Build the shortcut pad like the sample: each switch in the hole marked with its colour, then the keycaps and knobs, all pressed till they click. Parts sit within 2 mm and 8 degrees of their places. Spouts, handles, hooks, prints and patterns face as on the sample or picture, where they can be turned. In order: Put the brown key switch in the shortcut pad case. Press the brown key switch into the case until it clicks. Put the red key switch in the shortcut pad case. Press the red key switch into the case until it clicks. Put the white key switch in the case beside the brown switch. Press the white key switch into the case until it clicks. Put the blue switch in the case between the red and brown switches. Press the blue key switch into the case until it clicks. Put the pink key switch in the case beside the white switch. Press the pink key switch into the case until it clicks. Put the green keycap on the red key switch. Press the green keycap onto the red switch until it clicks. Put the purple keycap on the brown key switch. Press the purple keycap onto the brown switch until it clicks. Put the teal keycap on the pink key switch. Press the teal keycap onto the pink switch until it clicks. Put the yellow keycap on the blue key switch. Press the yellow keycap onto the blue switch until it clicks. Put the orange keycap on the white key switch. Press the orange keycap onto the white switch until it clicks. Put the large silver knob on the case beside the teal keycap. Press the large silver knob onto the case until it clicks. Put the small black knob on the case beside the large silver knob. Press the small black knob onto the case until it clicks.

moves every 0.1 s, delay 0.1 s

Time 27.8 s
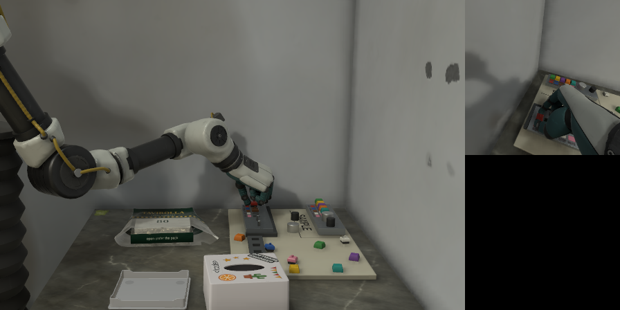C511 R514592582499588547600500502005t515532625i515561626m507544570r490540562l478540557e423559512

Ri499505500
hold
Rt500498500i500504500
hold
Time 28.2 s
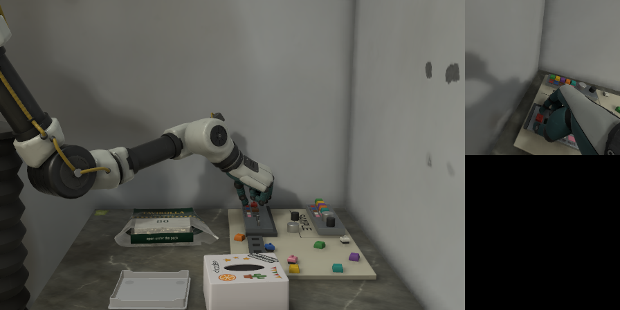C511 R514592582499588547600500502012t515527625i515564626m507544570r490540562l478540557e423559512

Ri499503500
Ri499502500
Rt499499500
R499499500
